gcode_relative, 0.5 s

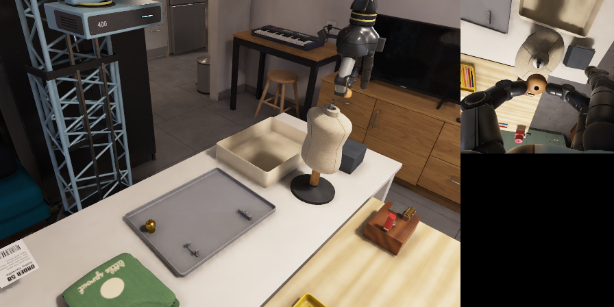R 961 138 368, 1 0 -100, -1 100 0, 31, tips 0 -30 158, 30 95 176, 0 25 160, -30 95 176. Camera 1141 -762 717, -43 71 -55, 84 54 4

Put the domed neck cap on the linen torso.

G91 G1 X-24.6 Y2.6 Z-13.9 A0.0 B0.0 C0.0 S16.8
